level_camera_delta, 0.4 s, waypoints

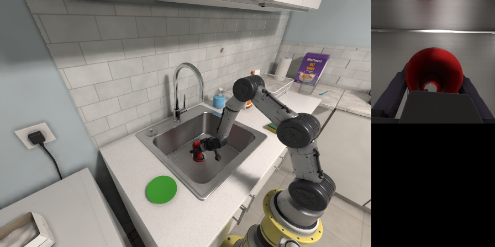R 66 639 654, -40 74 54, 80 0 60, 65. Camera 685, 0 57 82, 100 0 0

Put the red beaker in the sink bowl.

R500500500500500500495
